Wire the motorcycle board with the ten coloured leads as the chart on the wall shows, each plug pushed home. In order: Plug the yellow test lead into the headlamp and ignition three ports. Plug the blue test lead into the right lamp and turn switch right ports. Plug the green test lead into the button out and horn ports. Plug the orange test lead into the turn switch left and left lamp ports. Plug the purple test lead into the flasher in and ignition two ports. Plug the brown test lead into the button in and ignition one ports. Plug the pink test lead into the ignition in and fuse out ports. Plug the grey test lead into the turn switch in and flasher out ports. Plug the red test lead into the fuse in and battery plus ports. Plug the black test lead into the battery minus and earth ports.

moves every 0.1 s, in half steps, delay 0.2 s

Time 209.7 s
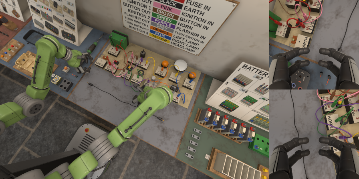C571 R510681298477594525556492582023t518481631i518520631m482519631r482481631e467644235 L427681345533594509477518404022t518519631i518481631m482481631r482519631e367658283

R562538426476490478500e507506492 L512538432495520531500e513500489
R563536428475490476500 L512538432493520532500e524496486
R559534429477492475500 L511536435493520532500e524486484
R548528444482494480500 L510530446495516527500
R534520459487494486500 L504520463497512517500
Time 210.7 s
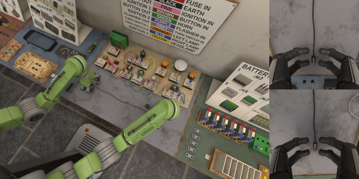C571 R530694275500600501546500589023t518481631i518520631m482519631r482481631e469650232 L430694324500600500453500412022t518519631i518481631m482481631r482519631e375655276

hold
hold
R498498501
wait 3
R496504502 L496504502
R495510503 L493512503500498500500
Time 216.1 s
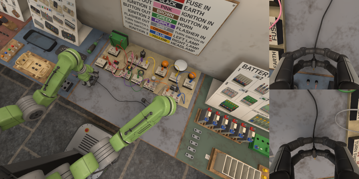C571 R520688285495599512557493582000t519491632i518505632m482511630r482488630e464647232 L433689334519598502466509406000t518507630i518496630m482489630r482511629e372656280

R439466554524522513500t500509494i500486491m500490494r500511494e478504495 L517474549503482465500e493510508
R437464554524522513500m500489494e477506493 L517474549503480465500e486504507
R439462554524522513500t500510493i500485490m500488493r500512493 L517472549504480467500e486502507
R439466554522522514500i500484489r500513493 L516476548504480467500
R439466554522524514500t500511492m500487492r500514492 L519476549503480465500
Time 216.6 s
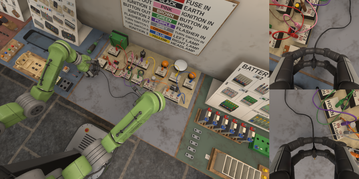C571 R505679300489594533574486566000t519491632i518505632m482511630r482488630e458648230 L438682348545589510487518402000t518507630i518496630m482489630r482511629e369657284

R439464554524524513500i500483488m500486492r500514491 L519476549503480465500r500476483
R438464552524522513500t500512492i500482487m500485491r500515491 L519482549503480465500
R438462552524522513500r500516490 L520486546504480467500
R439464554524522513500t500513491i500481486m500484490 L520488546504480467500
R439464554524522513500i500480485m500483489r500517489 L520490546505480464500
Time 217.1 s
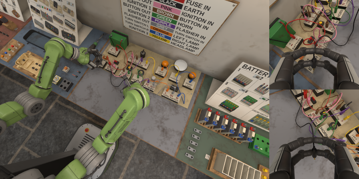C571 R487668316488582555589484543000t519492631i518505632m482511630r482489630e451650227 L445676363568569523512520403000t518507630i518496630m482489630r482511630e366659285

R438464552523522511500t500514490i500479484r500518488 L519492549505480464500
R438464552523522511500m500482488r500519488 L519492549504480467500
R438464552524524513500t500515489i500478483m500481487r500519487 L521490548504480467500
R439464554524524513500i500477482m500480487r500520487 L522490545503480465500
R439464554523522511500t500516488m500480486r500521486 L522490545503480465500
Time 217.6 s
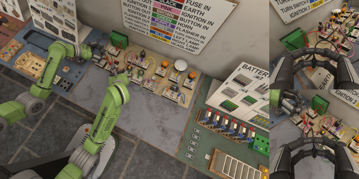C571 R472659331493569573597488521000t519492631i518505632m482511630r482489630e445652225 L451673376580546537534516407000t518507630i518496630m482489630r482511630e365661286

R436462553523522511500i500476481m500479486r500521485 L522492545503480465500
R436462553524522513500i500475480m500478485r500522485 L522492547504480467500
R442470550523522511500t500517487i500475479m500478484r500523484 L523498542502480468500
R452488543520518508500i500474479m500477484 L521506539503482470500
R464510531514514507500i500474478m500476483r500524483 L514522529503486479500
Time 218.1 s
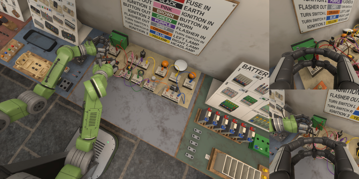C571 R458650344502554584600496501000t519492631i518504632m482511630r482489630e441654226 L456670389583523551551507414000t518507630i518496630m482489630r482511630e368662289

R480526514 L507536514501492488500t500483487
R492526502 L505538502500496496500i500525479m500524483
R498514496503500501500t500518486 L504524498
L504508498
L503502496
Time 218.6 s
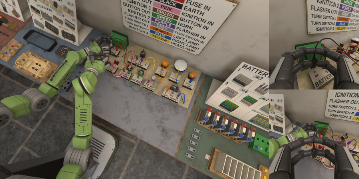C571 R451654350507548588600500492000t519492631i518504632m482511630r482489630e439656225 L458676395581511558559500419000t518507631i518496631m482489630r482511630e370662291

hold
L501500497
hold
hold
L499498498
hold
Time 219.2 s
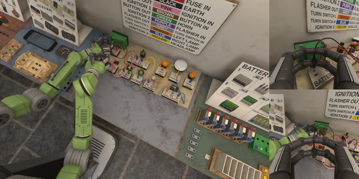C571 R451654350507547588600500492000t519492631i518505632m482511630r482489630e439656225 L459678395581511558559500419000t518507631i518496631m482489630r482511630e370662291

Ri500473477
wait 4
L500498496
L502500495
L503504496
L499508498
L496508497
L496506497
L498504496
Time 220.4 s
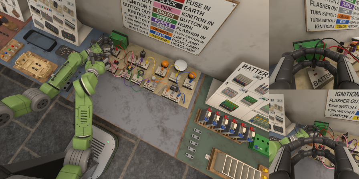C571 R451654350507547588600500492000t519493631i518505632m482511630r482489630e439656225 L459679394581511558559500419000t518507631i518496631m482489630r482511630e370662291

hold
hold
hold
L495506494
L492512493
L492518493
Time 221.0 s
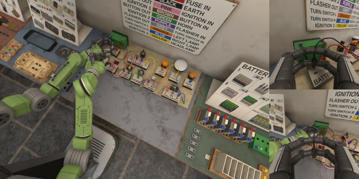C571 R451654350507547588600500492000t519493631i518505632m482511630r482489630e439656225 L459680394581511558559500419000t518507631i518496631m482489630r482511630e370662291

L492524493
L495526494
L495528494
hold
L495524494
